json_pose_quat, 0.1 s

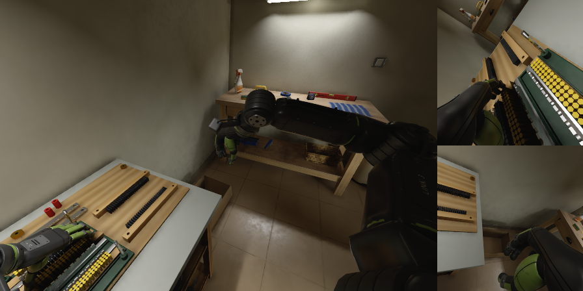R 467 -285 262, -1 0 -100, 100 0 -1, 30, tips 15 24 124, 24 69 125, 6 69 125, -10 40 66, -21 39 59. L 513 222 67, 20 15 -97, -59 81 0, 96, tips 17 27 115, 23 -124 113, 3 -121 116, -12 -116 116, -28 -113 96. Base. Camera 99 -45 589, 73 -42 -54, -50 -87 0
{"right": {"position": [0.467, -0.285, 0.262], "rotation": [0.002, -0.707, -0.707, 0.002], "gripper": 0.030, "thumb": [0.015, 0.024, 0.124], "index": [0.024, 0.069, 0.125], "middle": [0.006, 0.069, 0.125], "ring": [-0.010, 0.040, 0.066], "little": [-0.021, 0.039, 0.059]}, "left": {"position": [0.513, 0.222, 0.067], "rotation": [0.120, -0.306, 0.944, 0.041], "gripper": 0.096, "thumb": [0.017, 0.027, 0.115], "index": [0.023, -0.124, 0.113], "middle": [0.003, -0.121, 0.116], "ring": [-0.012, -0.116, 0.116], "little": [-0.028, -0.113, 0.096]}, "base": [0.000, 0.000, 0.000]}

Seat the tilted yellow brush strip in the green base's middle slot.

{"right": {"thumb": [0.015, 0.025, 0.124]}, "left": {"position": [0.513, 0.222, 0.066], "rotation": [0.119, -0.304, 0.944, 0.041], "thumb": [0.015, 0.033, 0.109], "index": [0.022, -0.129, 0.108], "middle": [0.003, -0.126, 0.111], "ring": [-0.012, -0.123, 0.111], "little": [-0.029, -0.119, 0.089]}}
